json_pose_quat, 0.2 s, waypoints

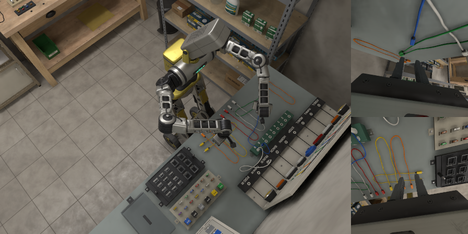R 470 -210 1028, 0 0 -100, 0 -100 0, 28. L 464 209 928, -35 62 -70, -87 -49 0, 28. Base. Camera 726 -736 2469, -34 29 -89, 71 70 -5
{"right": {"position": [0.470, -0.210, 1.028], "rotation": [0.000, 1.000, 0.000, 0.001], "gripper": 0.028}, "left": {"position": [0.464, 0.209, 0.928], "rotation": [0.194, -0.796, 0.466, 0.333], "gripper": 0.028}, "base": [0.000, 0.000, 0.000]}

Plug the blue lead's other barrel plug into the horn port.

{"right": {"position": [0.470, -0.211, 1.028], "rotation": [0.001, 1.000, 0.000, 0.008]}, "left": {"position": [0.464, 0.210, 0.916], "rotation": [0.190, -0.798, 0.468, 0.328]}, "base": [0.000, 0.000, 0.001]}
